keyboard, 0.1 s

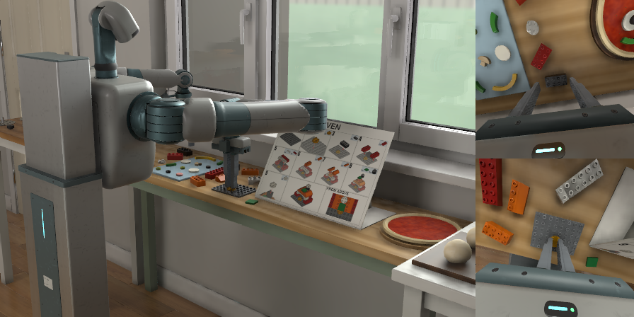R -24 663 2094, 0 100 0, 81 0 -59, 13. L -221 635 2586, 0 100 0, -69 0 73, 78. Base. Camera 692, 0 26 96, 100 0 0

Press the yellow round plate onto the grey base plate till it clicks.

-
